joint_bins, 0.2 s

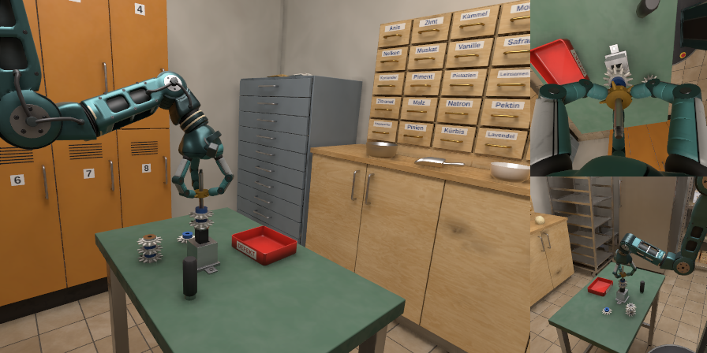R joints -1 0 111 -29 -83 -135, 418 -50 173, 0 0 -100, -66 75 0, 38, tips 0 -26 135, 24 14 136, -24 14 136. Torso joints 812. Base. Camera 25 -658 391, 68 69 -23, 72 -69 4

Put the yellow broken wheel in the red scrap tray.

127 128 131 127 126 127 39 128 128 128 128 128 128 128 128 128 128 128 128 128
